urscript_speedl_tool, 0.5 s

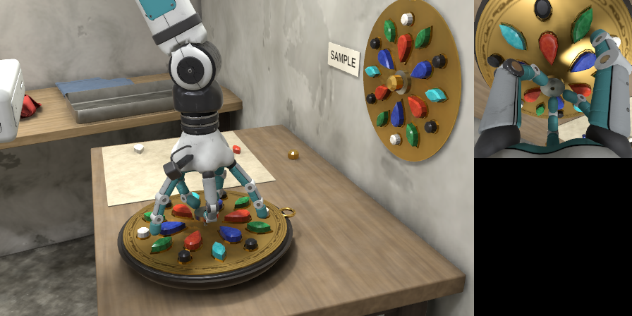R -65 402 742, 1 100 0, -24 0 97, 35, tips 0 -26 133, 89 -29 145, 14 21 132, -15 21 133, -90 -29 145. Base. Camera 470, -1 38 93, 100 3 0

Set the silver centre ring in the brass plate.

speedl(in_tool([0.005, 0.000, 0.008, 0.00, -0.01, -0.07]), a=5)
rq_move(222)
set_thumb([0.000, 0.000, 0.000])
set_index([0.000, 0.000, 0.000])
set_middle([0.000, 0.000, 0.000])
set_ring([0.000, 0.000, 0.000])
set_little([0.000, 0.000, 0.000])
set_base([0.000, 0.000, 0.000])
